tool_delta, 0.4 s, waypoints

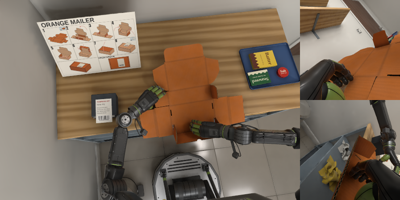R 267 1017 117, -10 89 44, -99 -3 -16, 76, tips 15 1 125, 21 92 125, 4 93 126, -12 92 122, -27 91 108. L 56 981 260, 50 74 45, -56 67 -49, 46, tips 15 -16 124, 21 -77 125, 4 -77 125, -12 -78 122, -27 -80 109. Base. Camera 1026, 1 97 24, 100 -1 0

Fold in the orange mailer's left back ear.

R500500502500500500501t500500499i500500500m500500500r500500500l500503499 L500500500500500500499t500500500m500500500r500500500l500500500 B500500500
